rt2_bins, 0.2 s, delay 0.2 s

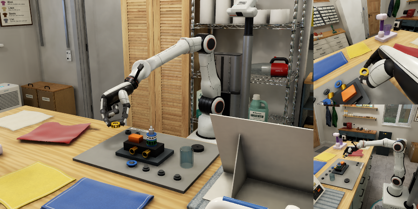R 720 -185 135, 52 39 -76, 61 -79 1, 18, tips 22 39 177, 22 93 178, 9 63 91, -14 60 82, -31 59 74. Base. Camera 1719 571 578, -84 -47 -29, -48 88 -2

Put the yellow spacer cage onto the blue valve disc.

0 123 159 140 128 129 119 249 128 128 128 128 128 128 128 128 128 128 128 128 128 128 128 128 128 128
